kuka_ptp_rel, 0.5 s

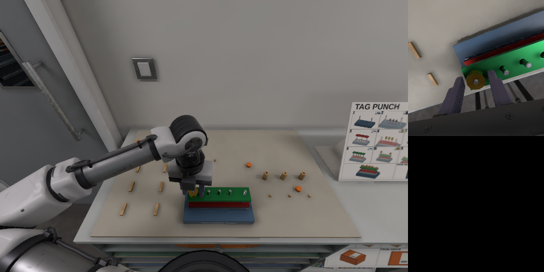R joints -79 93 74 143 -106 -97 121, 517 32 994, -1 -1 -100, -13 -99 1, 39. Torso joints 655. Base. Head 0 42. Camera 254 0 1453, 74 0 -67, 0 -100 0

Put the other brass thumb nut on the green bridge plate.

PTP_REL {A1 0.12, A2 0.91, A3 -2.34, A4 -1.41, A5 -2.29, A6 -0.99, A7 -0.48}
GRIP(50.1)
